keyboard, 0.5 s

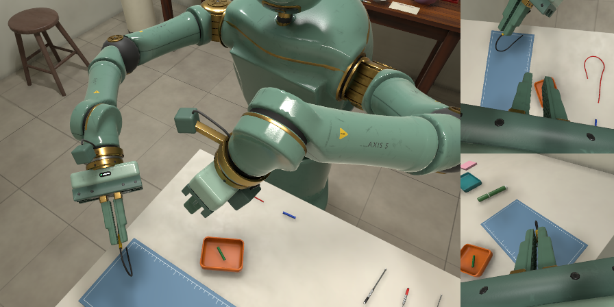R -190 513 245, 26 46 -85, -94 -8 -33, 5. L -49 427 263, -47 87 12, 58 20 79, 16. Camera 639, 0 77 64, 100 0 0

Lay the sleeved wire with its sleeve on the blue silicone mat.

R> a15 f21 s33 e14 l4 x4
